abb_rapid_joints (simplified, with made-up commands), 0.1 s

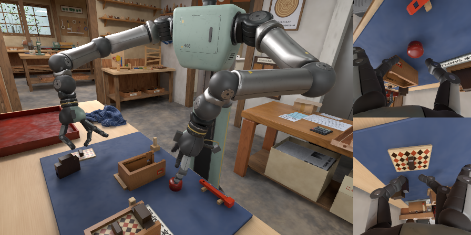R joints 67 40 -78 69 -66 1 -44, 629 -220 73, 10 36 -93, -93 36 4, 28, tips 0 -24 145, 23 101 130, 0 22 147, -23 101 131. L joints 53 46 -65 99 -71 -20 -17, 532 179 75, 16 -27 -95, 84 55 -1, 58, tips 0 39 145, 23 -99 132, 0 -37 147, -23 -99 132. Torso joints 810. Base. Camera 967 451 460, -78 -51 -37, -56 82 5
T_ROB_R: MoveAbsJ [66.7,39.8,-77.9,69.0,-65.9,1.2,-44.1], v10, fine, tool0;
T_ROB_R: g_MoveTo 28.0;
T_ROB_R: Set_thumb [0.0,-23.7,144.6];
T_ROB_R: Set_index [23.0,101.2,130.5];
T_ROB_R: Set_middle [0.0,22.1,146.8];
T_ROB_R: Set_ring [-23.0,101.2,130.5];
T_ROB_L: MoveAbsJ [52.7,46.5,-65.3,99.4,-70.9,-20.5,-17.0], v10, fine, tool0;
T_ROB_L: g_MoveTo 57.7;
T_ROB_L: Set_thumb [0.0,38.8,145.1];
T_ROB_L: Set_index [23.0,-99.4,132.0];
T_ROB_L: Set_middle [0.0,-36.5,146.8];
T_ROB_L: Set_ring [-23.0,-99.4,132.0];
Set_torso [809.6];
Set_base [0.0,0.0,0.0];

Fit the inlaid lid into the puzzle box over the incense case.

T_ROB_R: g_MoveTo 27.8;
T_ROB_R: Set_thumb [0.0,-23.4,144.5];
T_ROB_R: Set_index [23.0,103.2,129.2];
T_ROB_R: Set_middle [0.0,21.4,146.5];
T_ROB_R: Set_ring [-23.0,103.2,129.2];
T_ROB_L: MoveAbsJ [51.4,45.7,-66.0,96.5,-68.2,-21.2,-19.8], v150, fine, tool0;
T_ROB_L: g_MoveTo 49.2;
T_ROB_L: Set_thumb [0.0,33.8,145.1];
T_ROB_L: Set_index [23.0,-102.4,129.0];
T_ROB_L: Set_middle [0.0,-32.0,146.8];
T_ROB_L: Set_ring [-23.0,-102.4,129.0];
